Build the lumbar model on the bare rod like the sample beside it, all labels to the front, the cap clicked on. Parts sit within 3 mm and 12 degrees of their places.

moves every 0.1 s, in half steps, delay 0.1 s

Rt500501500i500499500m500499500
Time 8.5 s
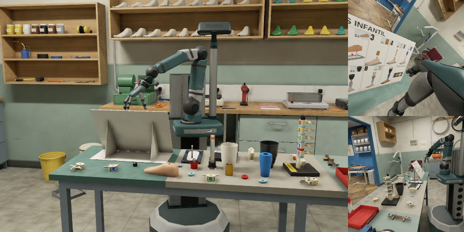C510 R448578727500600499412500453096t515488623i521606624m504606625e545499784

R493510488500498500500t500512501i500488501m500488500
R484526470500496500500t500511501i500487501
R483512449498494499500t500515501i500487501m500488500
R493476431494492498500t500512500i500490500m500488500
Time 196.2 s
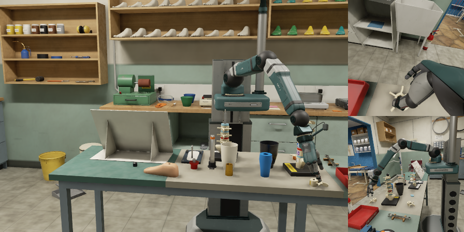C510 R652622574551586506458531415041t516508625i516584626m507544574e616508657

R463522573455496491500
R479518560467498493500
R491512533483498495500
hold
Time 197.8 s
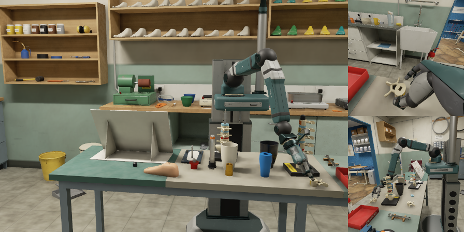C510 R650628583554583485465506406036t516511625i516582626m507544574e616506657

R503530497t500502500i500497500m499500500
R500518500t500499500i500502500m500500501
Rt500497500
Rm500500501
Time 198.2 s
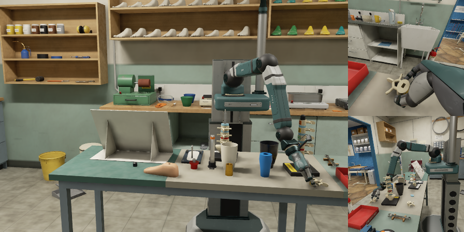C510 R651634582554583485466506406031t515515625i516578625m506544573e617512656

hold
Rt500506500i500495500
hold
hold
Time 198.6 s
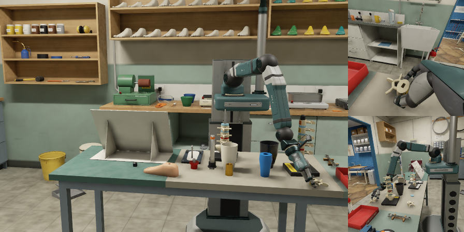C510 R651634582554583485466506406031t516515624i516579625m506544574e617512656

Rt500504500i500495500
Rt500504500i500495500
Ri500495500
Rt499500500i499500500
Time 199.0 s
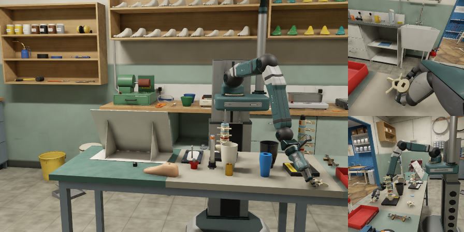C510 R651634582554583485466506406023t516520625i516573626m506544574e617512656

Rt500503499i500496499m500500499
R500496500t500505499i500495499m500500497
R500478500t500506499i500494499
R501454496m500500497
R507430477m500500497
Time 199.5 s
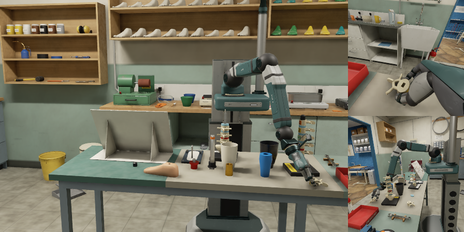C510 R651631582554583485466506406022t515520624i515572625m506544572e617508657

R514416458m500500497
R523408448500498500500m500500497
R533400451
R541396474500494500500
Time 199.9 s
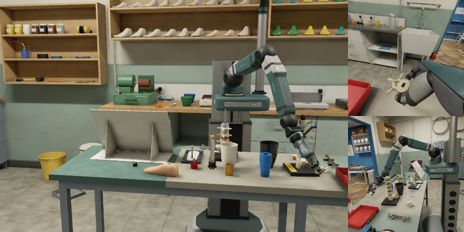C510 R654615574554583485466505406022t515520624i515572625m506544569e616501659

R549394497500492500500m500500498
R553396517500490500500
R556400529500490500500
R557402533500490500500
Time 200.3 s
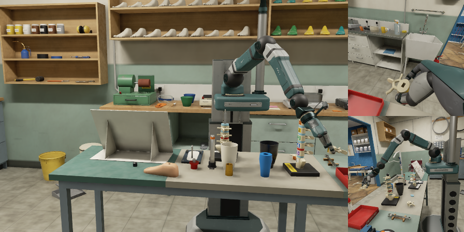C510 R664592572555583488471505404022t515520624i515572625m506544566e617488667

R559402534500488500500
R557402533500488500500
R555406532500490500500
R546422528500492500500
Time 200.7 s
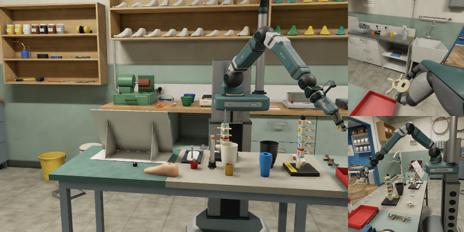C510 R676570580555583492479505402022t515520624i515572625m506544566e618476677

R536444521500494500500
R521470512
hold
R502498501500500500500
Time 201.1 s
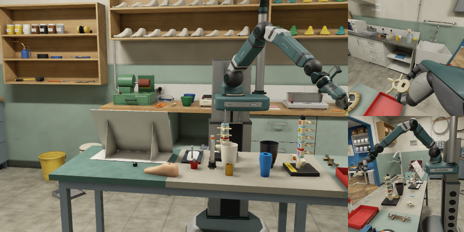C510 R684558584556583495484505401022t515520624i515572625m506544566e619471683

hold
hold
B499500495
B498500487
B496500478
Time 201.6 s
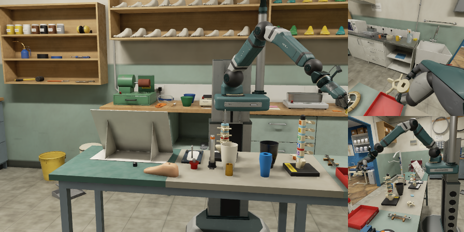C510 R683558584556583495484505401022t515520624i515572625m506544566e619471683

R498500499 B495500469
R498500499 B494500461
R498500499 B492500453
R498500499 B491500446
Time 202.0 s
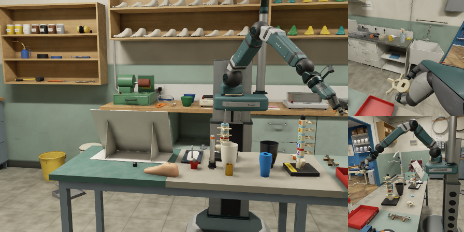C510 R668558578555583490475505403022t515520624i515572625m506544566e613471683

R498498501 B490501439
B489501433
B488501429
B487501426
